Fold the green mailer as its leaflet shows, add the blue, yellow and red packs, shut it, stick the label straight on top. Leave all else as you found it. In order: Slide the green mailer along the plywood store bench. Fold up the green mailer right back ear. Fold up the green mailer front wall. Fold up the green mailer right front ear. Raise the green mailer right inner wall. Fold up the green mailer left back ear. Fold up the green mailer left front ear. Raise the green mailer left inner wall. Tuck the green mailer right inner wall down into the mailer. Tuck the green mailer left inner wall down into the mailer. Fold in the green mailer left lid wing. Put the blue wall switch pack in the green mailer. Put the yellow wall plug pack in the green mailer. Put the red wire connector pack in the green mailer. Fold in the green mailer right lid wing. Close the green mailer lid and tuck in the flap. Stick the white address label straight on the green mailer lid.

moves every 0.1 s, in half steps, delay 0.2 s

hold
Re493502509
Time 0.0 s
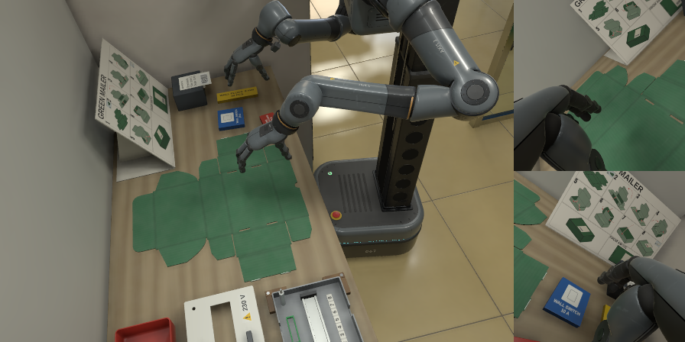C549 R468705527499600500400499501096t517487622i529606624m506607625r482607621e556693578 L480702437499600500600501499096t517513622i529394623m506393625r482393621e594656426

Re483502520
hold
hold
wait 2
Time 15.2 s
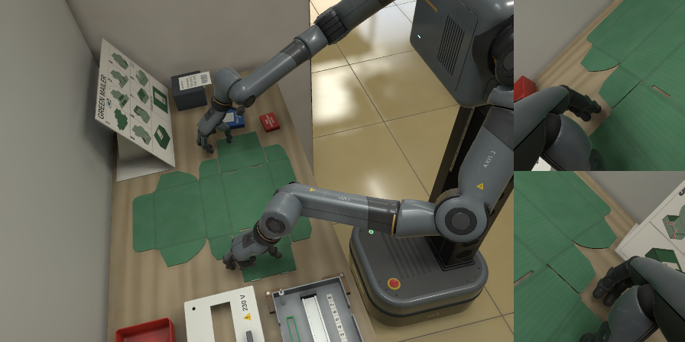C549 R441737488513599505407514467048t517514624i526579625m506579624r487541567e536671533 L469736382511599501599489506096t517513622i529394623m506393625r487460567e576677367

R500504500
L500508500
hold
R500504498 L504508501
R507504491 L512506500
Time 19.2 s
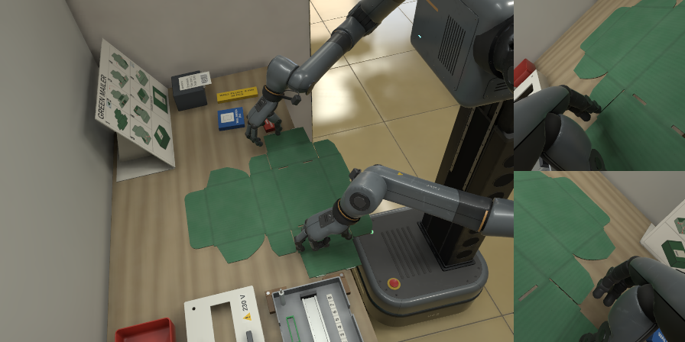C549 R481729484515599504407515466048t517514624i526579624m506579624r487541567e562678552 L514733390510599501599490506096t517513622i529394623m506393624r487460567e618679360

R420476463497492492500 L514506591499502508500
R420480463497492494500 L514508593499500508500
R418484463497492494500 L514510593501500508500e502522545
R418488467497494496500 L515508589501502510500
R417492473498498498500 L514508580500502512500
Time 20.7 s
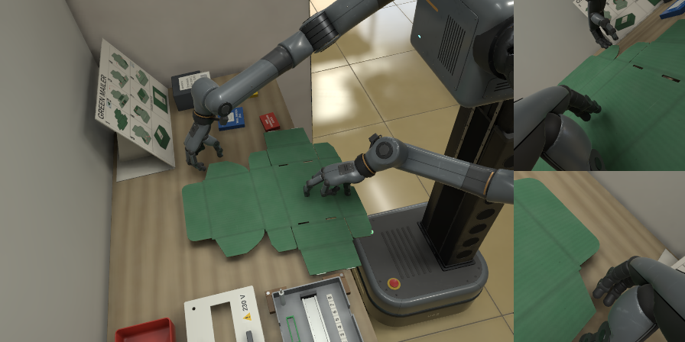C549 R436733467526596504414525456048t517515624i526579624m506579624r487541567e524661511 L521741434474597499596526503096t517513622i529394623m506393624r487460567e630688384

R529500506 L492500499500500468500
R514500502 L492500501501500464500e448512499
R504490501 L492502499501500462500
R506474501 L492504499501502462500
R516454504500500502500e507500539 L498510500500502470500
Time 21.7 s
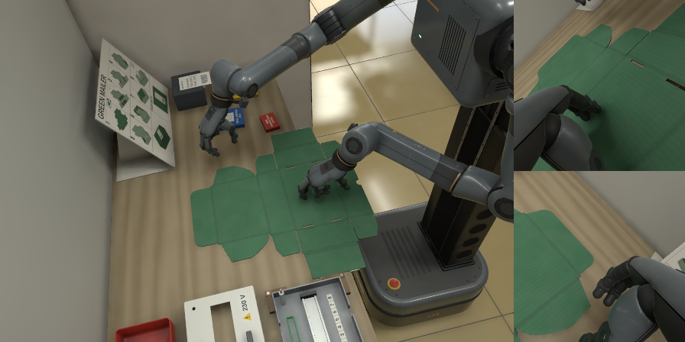C549 R449720470521598502412520456048t517515624i526579624m506579624r487541567e533669531 L519739434511599500599489504096t517513622i529394623m506393623r487460567e614692385

hold
hold
hold
R496502499
R494504499
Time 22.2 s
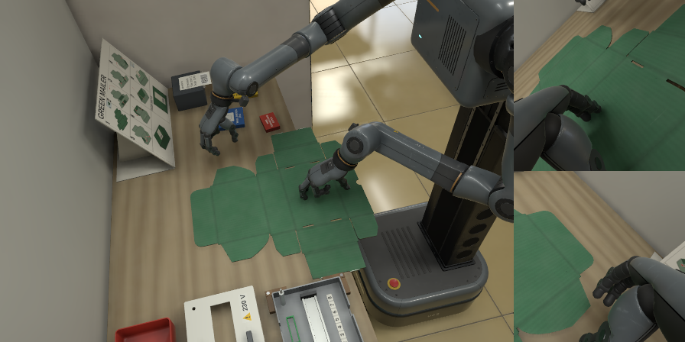C549 R449719470522598502413520456048t517515624i526579624m506579624r487541567e533669531 L519739434510600500599490504096t517513622i529394623m506393625r487460567e614692385

hold
R496502499
hold
R502496500
R525476507497500504500
R551452513495500507500
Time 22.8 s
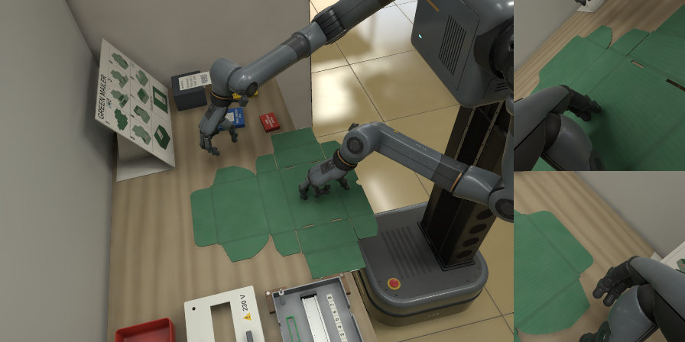C549 R449720470522598502413520456048t517515624i526579624m506579624r487541567e533669531 L519739434510600500599490504096t517513622i529394623m506393625r487460567e614692385

R566444517495500509500 Lm500498501
R572450518495500509500
R576460518495500507500 Lm500498501
R580466519497500506500
R582476519
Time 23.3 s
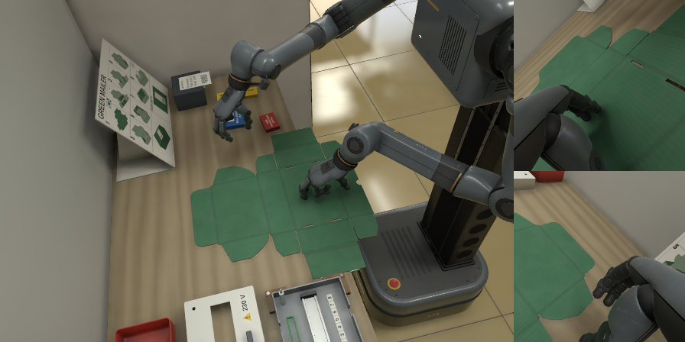C549 R463708473514599498411512455048t517515624i526579624m506579624r487541567e544672544 L519739434510600500599490504096t517513622i529394623m506393625r487460567e614692385

R584488519
R586498519
R575504516
R508504501 Lm500498500
R437504486
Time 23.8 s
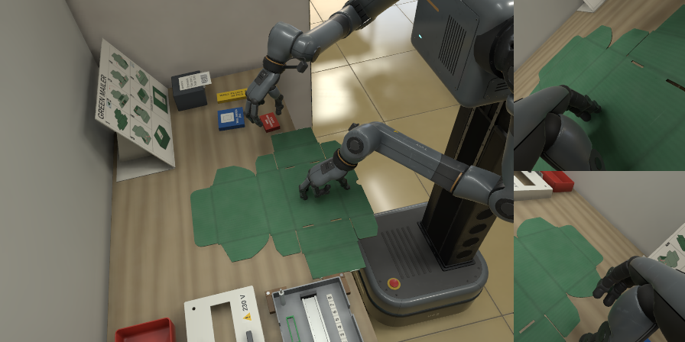C549 R486702478511599496411508455048t517515624i526579624m506579624r487541567e561674556 L519739434510600500599490504096t517513622i529394623m506393625r487460567e614692385

R402514479
R398526481501498496500 Lm500500501
R405536486501500494500
R412542493503500494500
R420552508505500495500
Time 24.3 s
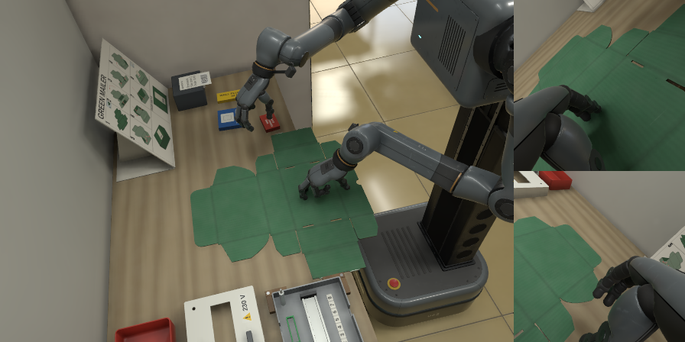C549 R474705475513599497411510455048t517515624i526579624m506579624r487541567e552674550 L519739434510599500599490504096t517513622i529394623m506393624r487460567e614692385

R430558525505502493500 Lm500499502
R463552536501508492500
R499542540497518494500
R532532534497526496500
R547528524495530495500
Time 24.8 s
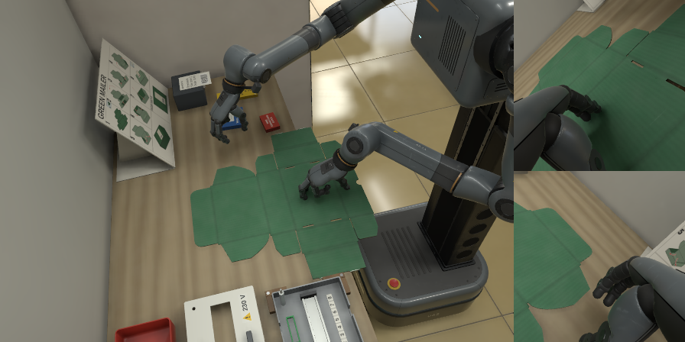C549 R457717479520598499411518457048t517515624i526579624m506579624r487541567e541672542 L519739434510600500599490504096t517513622i529394623m506394624r487460567e614692385

R547542512495528495500 Lm500498501
R536556501497520496500
R524558487499512496500
R519552476500504498500
R524532471
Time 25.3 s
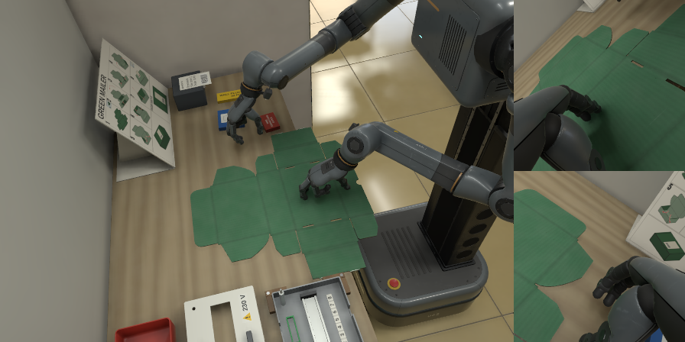C549 R467726484523597490405520477048t517515624i526579624m506579624r487541567e554678546 L520739434510600500599490504096t517513622i529394623m506393625r487460567e614692385

R528512469
R519504480
R505502493
hold
hold
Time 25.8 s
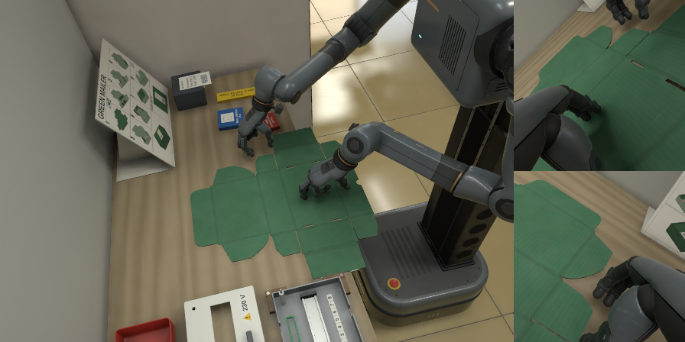C549 R474735478523597489404521480048t517515624i526579624m506579624r487541567e558682543 L520739434510600500599490504096t517513622i529394623m506393625r487460567e614692385

R496476499 L508502501501502492500
R492452499 L515482506501502496500
R476448495502496500500 L530476520501502510500m500501500
R459460489502492498500 L550480533501502524500m500501499
R442470482502488498500 L564490539500502530500m500501499
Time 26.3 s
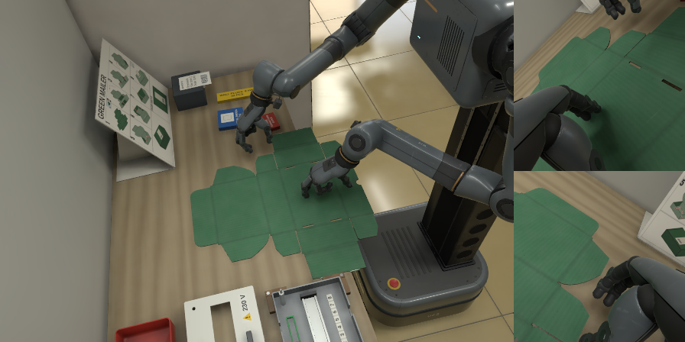C549 R474730477523597489404521480048t517515624i526579624m506579624r487541567e557681544 L521737434511599500599489503096t517513622i529394623m506391626r487460567e615692385

R426478478504486501500 L561500540500502532500
R418486477504484501500 L542516532501504524500m500501500
R416492477504484499500 L522528519502504514500e521490493
R416494479504486501500 L501530508501502508500e501498496
R416494477504486501500 L487526504e488504502
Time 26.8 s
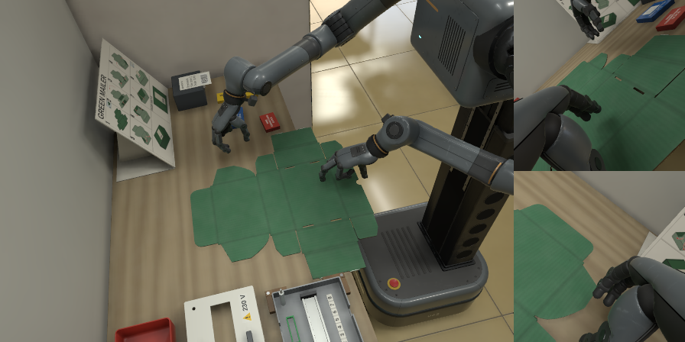C549 R455722472525597496408523468048t517515624i526579624m506579624r487541567e541675535 L534737444485599500599515500096t517513622i529394623m506393625r487460567e632688385

R419494475504484501500 L478514501
R426492478504486503500 L476504501
R453494488502492502500 L476500501
R484498496 L478500501
L488500502
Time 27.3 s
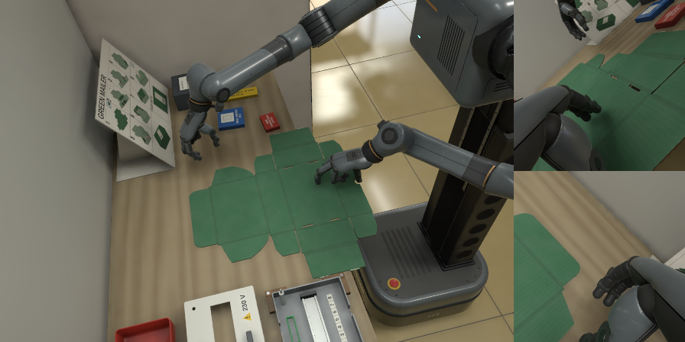C549 R434720467526596503413525457048t517515624i526579624m506579624r487541567e523661517 L530741445483598500598517500096t517513622i529394623m506393625r487460567e629689385

hold
hold
hold
hold
L500500500
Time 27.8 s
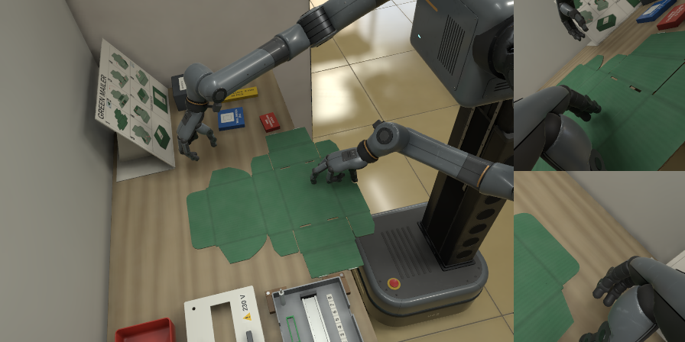C549 R433720467526597503413524457048t517515624i526579624m506579624r487541567e522659514 L527741445483598500598517500096t517513622i529394623m506393625r487460567e627690386

R502500502
R504500503
hold
hold
hold
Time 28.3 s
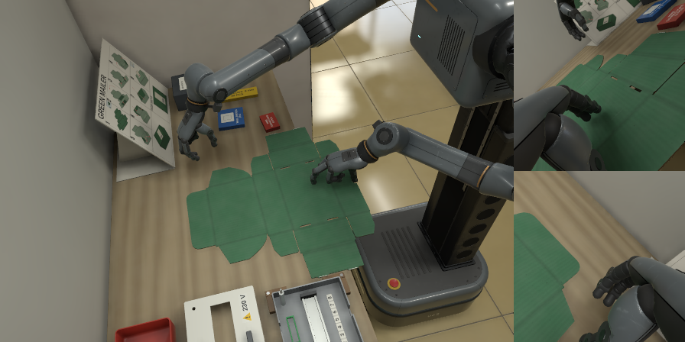C549 R433720467526597503413524457048t517515624i526579624m506579624r487541567e522659515 L527741445483598500598517500096t517513622i529394623m506393625r487460567e627690386

L506484501
L508468499500500498500
L496470485501498494500
L480480469499496490500
L467494457500498488500
L466506453500498488500
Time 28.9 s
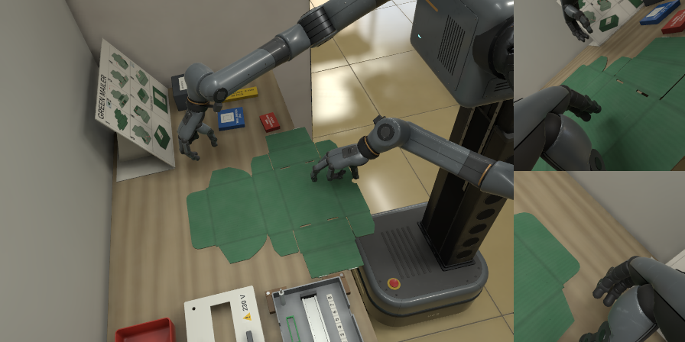C549 R434720467525597503413524457048t517515624i526579624m506579624r487541567e522659515 L528736444484599500599516500096t517513622i529394623m506393625r487460567e628690386

L475516460500496498500
L488520472500496512500
R502498500 L500522486499498524500e526490489
L506520497498500530500
L506514503499502522500
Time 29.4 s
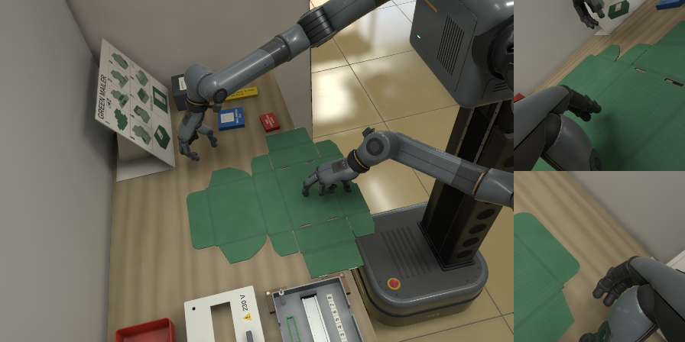C549 R433720467526597503413524457048t517515624i526579624m506579624r487541567e522659515 L520738433485599500599515504096t517513622i529394623m506393625r487460567e624690382

hold
hold
hold
R504524499500498500500 L502500500501498508500
R508548497 L506502501500498514500
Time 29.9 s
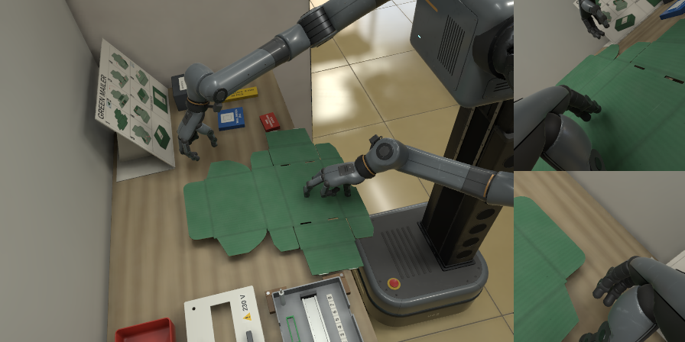C549 R433720467526597503413524457048t517515624i526579624m506579624r487541567e522659515 L521741433473596499596527503096t517513622i529394623m506393625r487460567e629688382

R512560498 L506504501499500510500
R514554500
R522536505 Lt501499500
R533516508 L498500500500500498500
R539502511 L496500499502500488500
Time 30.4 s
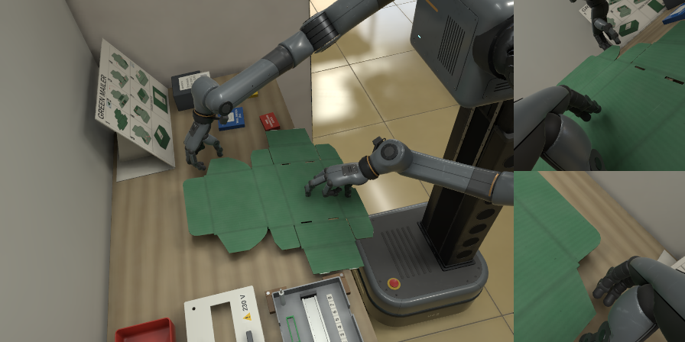C549 R436732466526597503413525456048t517515624i526579624m506579624r487541567e524662512 L522741433467594499594533503096t517513622i529394623m506393625r487460567e632688383

R537500509e523520543 L494498499501500476500
R522500505 L492500499500500470500
R506502501 L492500501500500468500
L494502499500500468500t499501500
R500496498 L494502499500500468500
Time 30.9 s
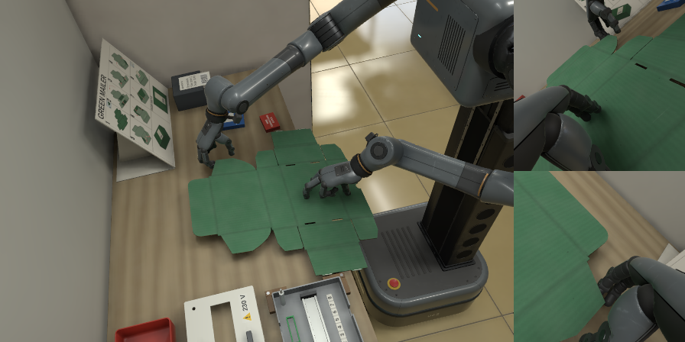C549 R444733469525597503413524456048t517515624i526579624m506579624r487541567e530668522 L521741433482598500598518503096t517512622i529394623m506393625r487460567e627689382

R504480501 L494504499500500466500
R510462503 L496508499500500468500
R524444505497500504500 L500514500501502478500
R539430509497498508500
R553428511495498509500 L506520501501500490500m500500502
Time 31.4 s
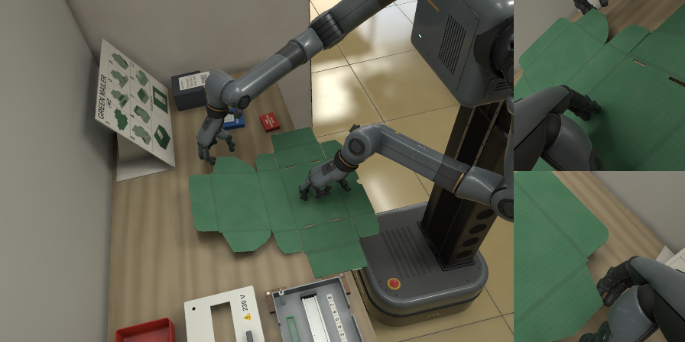C549 R446727469525597503413523456048t517515624i527579624m506579624r487541567e530668524 L520739433510599500599490504096t517513622i529394623m506393623r487460567e615692385

R563434514495500507500
R570444517495500507500i500497501
R574450518495500507500i500496501
R579460516497498506500 Lm500501502
R583468517497498504500i500495500 Lm500500503
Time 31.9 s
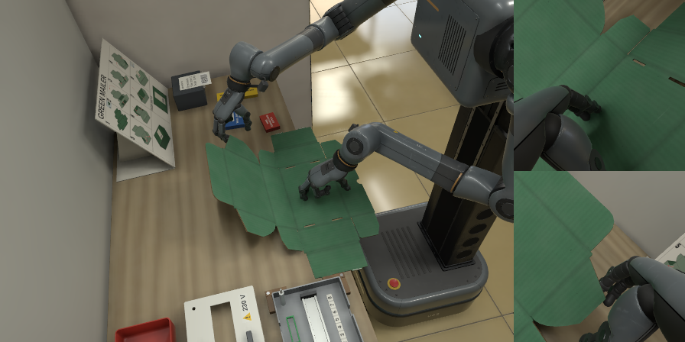C549 R462709472515599498411513456050t517515624i527582625m506579624r487541567e542672541 L520739433511599500599489504096t517513622i529394623m506393623r487460567e614692385

R584480517498498502500
R586488517
R586498517500500498500i500497499 Lm500500502
R575506516
R508506503
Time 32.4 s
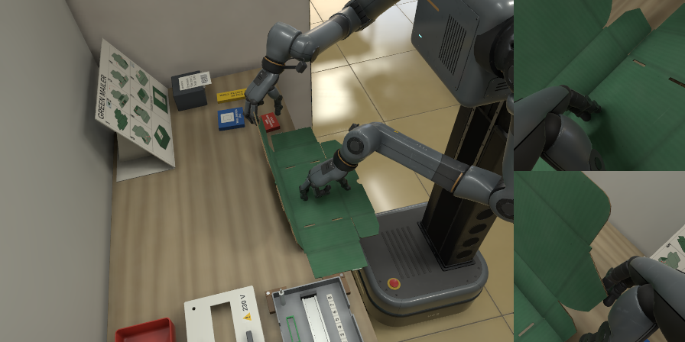C549 R486702477511599496411508455048t517515624i526579625m506579624r487541567e558675554 L520739433510599500599490504096t517513622i529394623m506393625r487460567e614692385

R437504488 Lm500501501
R402512479
R398526479501500496500
R405536486503500496500 Lm500501501
R412544493503500494500i500500499
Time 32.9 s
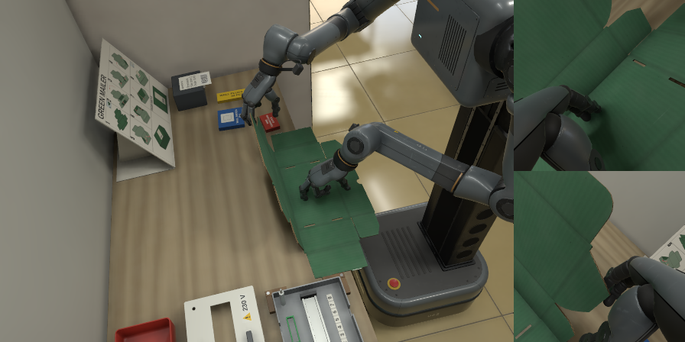C549 R481703476512599497411509455047t517515624i526577624m506579624r487541567e557675553 L520739433510599500599490504096t517513622i529394623m506393625r487460567e614692385

R420552508503500492500i500501500
R430556525503500492500 Lm500501501
R461550537501508494500
R499540540499518494500i500501500
R530530534497526494500
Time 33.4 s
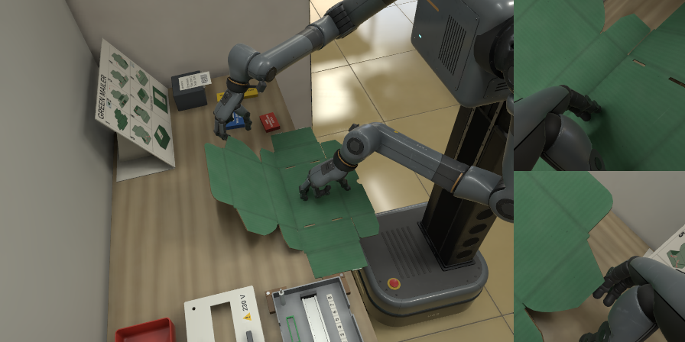C549 R460715477519598500412517455048t517515624i526578624m506579624r487541567e543672542 L520739433510599500599490504096t517513622i529394623m506393624r487460567e614692385

R547528524495530495500
R547542512495528495500
R536556501497520496500 Lm500501502
R526558487498510498500
R519552476 Lm500502502
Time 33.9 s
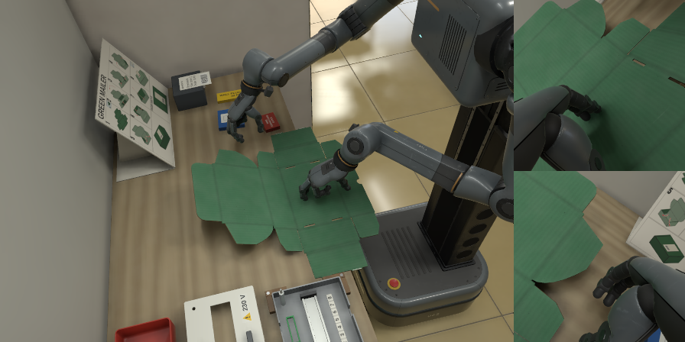C549 R468724484523597491405520475048t517515624i526579624m506579624r487541567e553677546 L520739433510599500599490504096t517513622i529394623m506392624r487460567e614692385

R524532471
R528512469e513508496
R519504480e506504501
R505502495
hold
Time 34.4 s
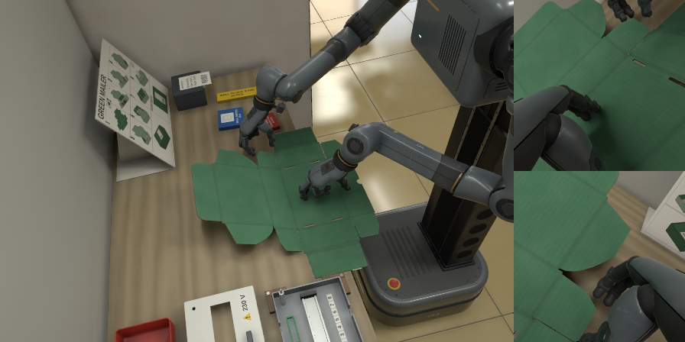C549 R475734478523597489404520479048t517515624i526579624m506579624r487541567e559682544 L520739433510599500599490504096t517513622i529394623m506393624r487460567e614692385

hold
hold
R498502500
R496504499
Lm500502502
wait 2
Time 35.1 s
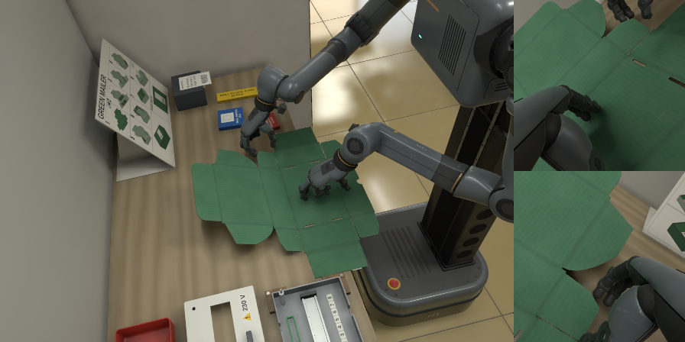C549 R476735477523597489404521479048t517515624i526579624m506579624r487541567e559682544 L520739433510599500599490504096t517513622i529394623m506393624r487460567e614692385

R500518498500504498500
R508528499
R522506501500502502500
R536476501499502504500
R546460502499502506500
R549458496499500510500
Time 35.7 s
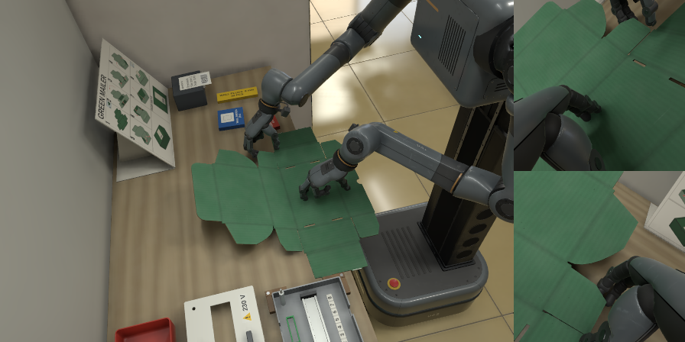C549 R479737477523597489404520481048t517515624i527579624m506579624r487541567e562683544 L519739433510599500599490504096t517513622i529394623m506393625r487460567e614692385

R547464482498498512500i500498501
R543470465498498514500
R529480449496500512500i500497500
R512490439497500510500
R492504436
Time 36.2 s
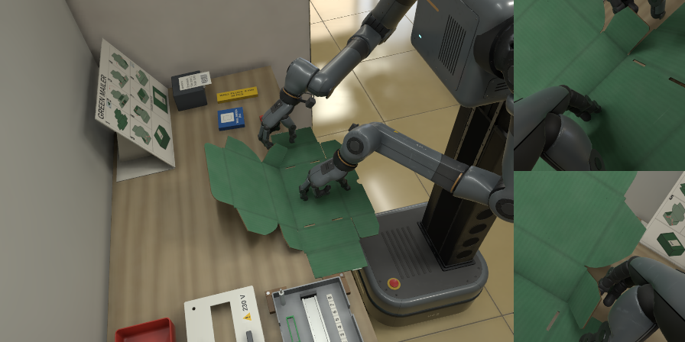C549 R492726472511599487402509481049t517515624i527580625m506579624r487541567e573684548 L520739433510599500599490504096t517513622i529394623m506393625r487460567e614692385

R478516439i500499500
R468528449
R467538459
R472544468i500501500
R478536481
